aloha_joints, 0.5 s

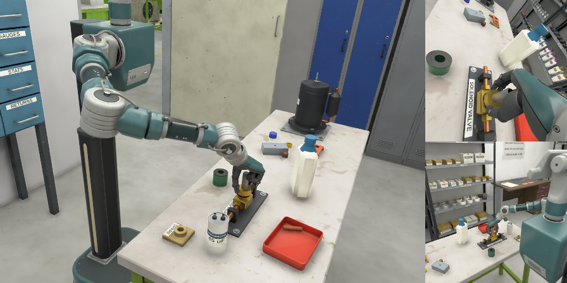R joints 76 46 -94 85 99 -42 -29, 591 -116 925, -1 0 -100, 50 87 -1, 35, tips 16 20 124, 24 69 125, 6 71 125, -10 43 56, -22 42 51. Torso joints 765. Base. Camera 853 -996 1525, -36 82 -44, 90 43 7
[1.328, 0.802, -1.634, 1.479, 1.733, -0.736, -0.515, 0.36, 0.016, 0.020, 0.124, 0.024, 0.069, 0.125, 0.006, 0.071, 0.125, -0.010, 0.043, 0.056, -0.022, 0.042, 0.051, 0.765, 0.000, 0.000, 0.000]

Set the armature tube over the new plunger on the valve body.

[1.386, 0.831, -1.745, 1.712, 0.974, -0.745, 0.736, 0.21, 0.015, 0.043, 0.118, 0.023, 0.058, 0.122, 0.006, 0.059, 0.121, -0.010, 0.042, 0.056, -0.021, 0.041, 0.051, 0.763, 0.000, 0.000, 0.000]
